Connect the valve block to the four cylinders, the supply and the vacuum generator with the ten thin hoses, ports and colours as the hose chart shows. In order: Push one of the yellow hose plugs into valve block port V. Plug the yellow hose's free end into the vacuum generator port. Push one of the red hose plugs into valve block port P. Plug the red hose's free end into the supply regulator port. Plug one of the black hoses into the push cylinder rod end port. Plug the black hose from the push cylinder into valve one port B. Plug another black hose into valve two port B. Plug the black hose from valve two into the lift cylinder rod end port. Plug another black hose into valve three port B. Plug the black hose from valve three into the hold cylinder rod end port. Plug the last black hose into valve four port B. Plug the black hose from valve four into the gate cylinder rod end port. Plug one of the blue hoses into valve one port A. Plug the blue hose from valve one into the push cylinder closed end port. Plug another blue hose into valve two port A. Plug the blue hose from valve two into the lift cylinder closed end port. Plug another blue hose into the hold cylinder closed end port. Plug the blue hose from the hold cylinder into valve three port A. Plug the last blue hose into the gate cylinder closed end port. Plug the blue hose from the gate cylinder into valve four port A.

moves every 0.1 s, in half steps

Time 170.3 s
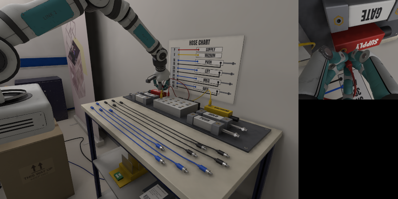C518 R520558493514586549531449581008t500487642i510496645m508508643r492510643l488497646e449454398

R500498498
R500504498
R500508498
R498510498
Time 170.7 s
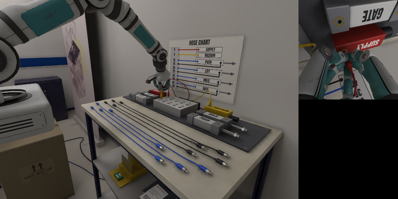C518 R520559493514586549531449581009t500487642i510496645m508508643r492510643l488497646e449455398

R498514498
R498518498
R498522498
R498524498
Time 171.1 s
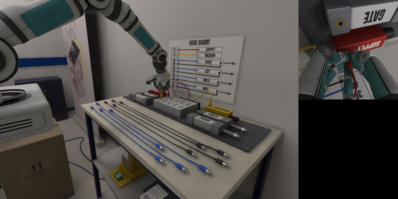C518 R520560493514586549530449580009t500488642i510497645m508509643r492510644l488498646e450456399

R498526498
R498528498
R500524500
hold
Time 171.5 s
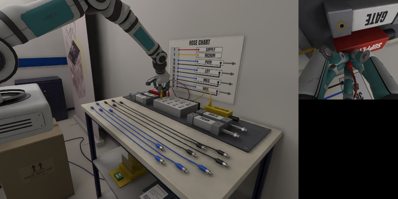C518 R520562493514586549530449580008t500489641i510497645m508509643r492511644l488498646e450456399

hold
R500514500
R500506500
R500502500
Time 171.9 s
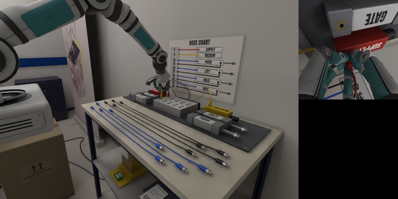C518 R520561493514586549531449581008t500488641i510497645m508509643r492510644l488498646e450456399

R500498500
R500496498
hold
R500496498
hold
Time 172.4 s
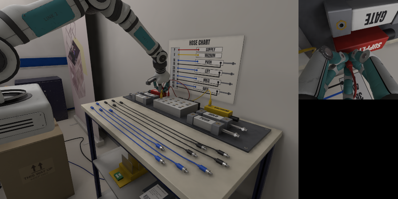C518 R520561493514586549531450581008t500488642i510497645m508508643r492510644l488498646e450456399

hold
R500502500
R500508498502500498500
R500512498
R500514498
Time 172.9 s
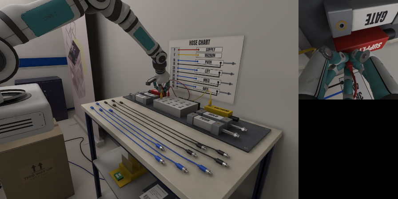C518 R520561493515586550530448580008t500488642i510497645m508509643r492510644l488498646e450456399

R500514500
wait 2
R500508500
R500504500l532508474
R500500500t500509495i478507483m487485487r512484486l524505482
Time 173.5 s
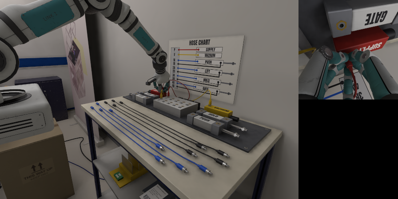C518 R520561493514586549530449580008t500488642i510497645m508509643r492510644l488498646e450456399

R500498498t500498501i496502495m497498497r503496497l506500494
R500498498t500491504i509497500m504508502r496506502l493496500
R500496498t500491504i511497501m504510503r495508503l491496501
Rt500491504i511497502m504510504r495508503l491496502
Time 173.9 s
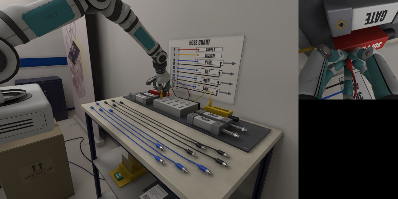C518 R520561493514586549530449580019t500482644i516494645m511514645r489514645l483495645e450456399

Rt500492504i505499502m502504502r497504502l495498501
Rr499501501l499499501
Rt500492504i499500500m500499500l501500500
R499496496
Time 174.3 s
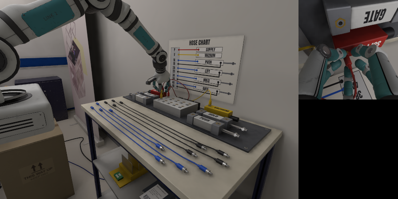C518 R520560493515586549530449580027t500481646i521493647m513518647r487518647l479493647e450455399

R499472496t500492504
R499442496t500493503
R499408494500496500500t500500499
R502390486496494501500t500504498r501500499
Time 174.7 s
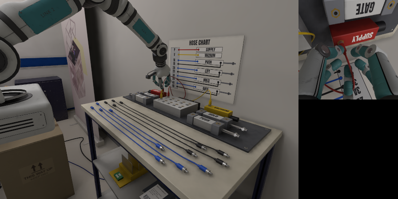C518 R520549493514586549529449581031t500473649i521493647m513518647r487518647l479493647e447450396

R510396455492490503500t500505498
R519418422490484503500
R525458394487480504500
R529494379483478504500
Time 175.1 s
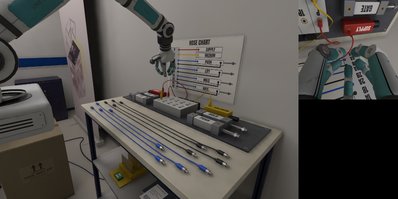C518 R524532478507590544521456587027t500478647i521493647m513518647r488517646l479493647e446442387

R530512375481476503500
R530516373479474503500
R530518373478472501500
R528518373478472499500
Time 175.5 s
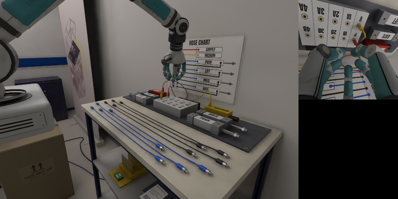C518 R530535453500594533506467594027t500478647i521493647m513518647r488517646l479493647e450440379

R528518373478472499500
R528516373476470497500
R530518375477470495500
R528518375477470495500
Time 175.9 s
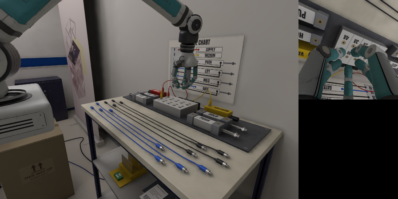C518 R537539422496599514482485597027t500478647i521493647m513518647r488518646l479493647e453440372

R528518375477470495500
R528518375479470493500
R528518375479472491500
R526518374481474489500
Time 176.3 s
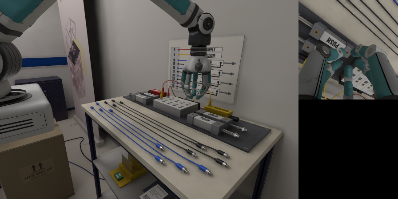C518 R543543394500600498461502592027t500478647i521493647m513518647r488518646l479493647e455439365

R526520374483474490500
R526522376483476492500
R524534390485480492500
R521550410489484492500
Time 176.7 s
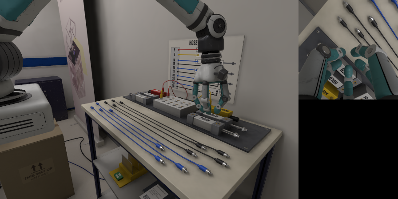C518 R549547370507599489447513584027t500478647i521493647m513518647r488518646l479493647e457438357

R512564441493488493500
R505568468495492495500
R500560488497494495500
R498546498498498498500
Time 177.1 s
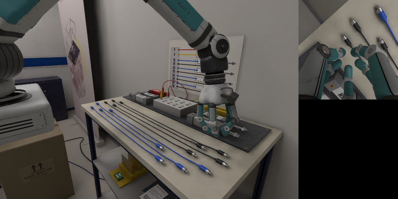C518 R552561359511598485441519578027t500478647i521493647m513518647r488518646l479493647e461443356

R498524500
hold
hold
hold
hold
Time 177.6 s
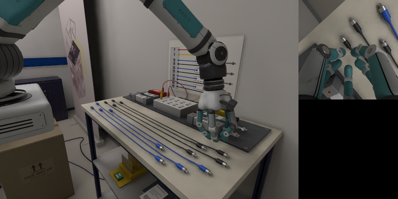C518 R552566359512598484441520578027t500478647i521493647m513518647r488518646l479493647e463444356

hold
R496498501
hold
hold
hold
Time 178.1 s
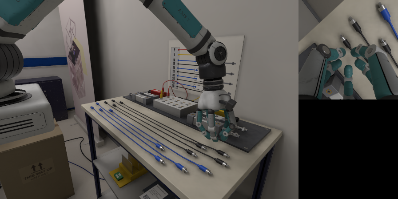C518 R551566359512598484441520578027t500478647i521493647m513518647r488518646l479493647e463444356

R504508488
R507518477
R508526475500498500500
R505530480498498498500
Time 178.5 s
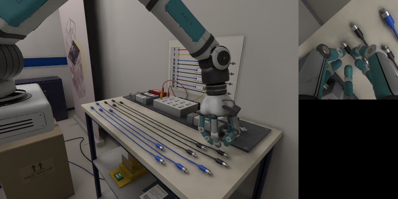C518 R553569356512598484440520578027t500478647i521493647m513518647r488518646l479493647e465446355

R502526488
R499522494
R498516498500500500500
R500510500
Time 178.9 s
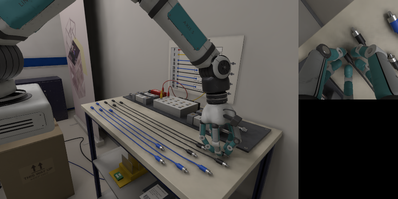C518 R553575354513598483440521577027t500478647i521493647m513518647r488518646l479493647e467449354

hold
R498502500
R498502498
R501502494
